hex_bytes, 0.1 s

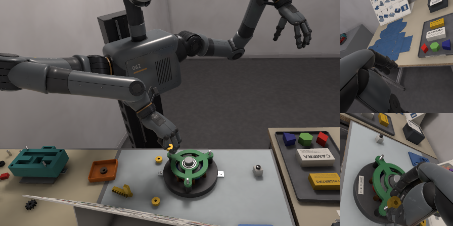R -69 565 589, 0 100 -1, 77 -1 -64, 18, tips 17 30 123, 25 65 124, 6 64 125, -14 43 56. L 437 382 945, 0 100 0, -53 0 85, 96, tips 17 13 122, 29 -106 123, 6 -107 125, -18 -107 121. Base. Camera 663, -7 58 81, 99 12 0

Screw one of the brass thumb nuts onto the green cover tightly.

800800800800800800F748007EC80080080080080080C803800800800800800800800800800000800800800800800800800800800800800800800800800
